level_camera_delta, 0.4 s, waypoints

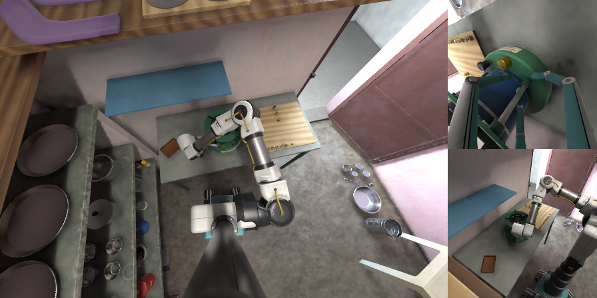R -74 977 423, 46 82 34, -85 29 45, 41, tips 0 -31 199, 27 16 199, -18 3 196. Base. Camera 1076, 0 93 36, 100 0 0

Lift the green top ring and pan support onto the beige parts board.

R467488479494498510499t500500500i500500500m508511498 B500500500
